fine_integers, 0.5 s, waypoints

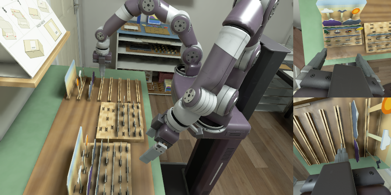R 506 -272 110, 1 0 -100, 100 2 1, 2. L 302 317 205, 44 -11 -89, -24 -97 0, 94. Base. Camera 399 721 675, -13 -80 -58, -99 7 13
50593,-27202,10990,21885,22437,9,177,30224,31666,20467,29814,-3691,7112,9400,0,0,0

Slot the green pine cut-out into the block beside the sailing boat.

44508,-9494,16506,21924,22503,-41,42,30203,31761,20446,29803,-3690,7134,9400,-5,3,-1
